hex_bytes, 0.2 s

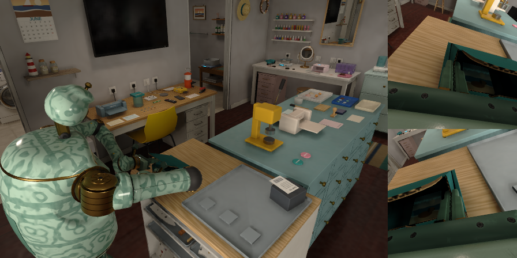R -99 753 1004, 69 35 64, 66 6 -74, 2. L -232 748 1139, 68 34 65, 70 -5 -71, 2. Base. Camera 844, -1 44 90, 100 3 0

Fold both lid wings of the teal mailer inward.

8A97FC7EC7E3699809FFF8B08077F8823689813FFE800800800
